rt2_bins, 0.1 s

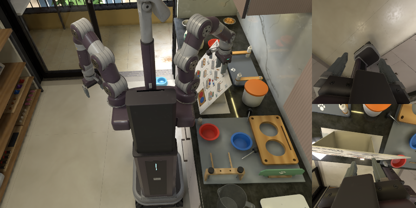R 224 -407 272, 0 -1 -100, -95 -31 0, 46. L 239 369 120, 0 0 -100, 64 -77 0, 94. Base. Camera -848 -28 1260, 64 1 -77, -3 -100 -4

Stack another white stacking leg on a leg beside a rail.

0 133 134 121 128 128 142 130 128 128 128 128 128 128 0 128 128 128
